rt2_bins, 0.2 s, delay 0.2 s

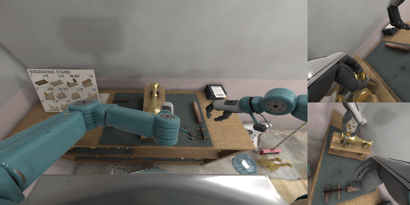R 363 -292 202, 0 0 -100, 65 76 0, 16, tips 16 31 124, 24 62 125, 7 62 125. L 361 -59 209, 18 0 -98, -98 10 -18, 26, tips 15 -25 124, 24 -65 126, 6 -66 125. Base. Head 0 52. Camera 112 -1 643, 61 0 -79, 0 -100 0

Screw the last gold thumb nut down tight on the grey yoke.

0 128 128 128 128 128 128 212 128 128 128 128 128 128 128 128 128 127 128 128 143 131 42 234 128 125 127 128 129 128 128 129 127 128 128 128 128 128
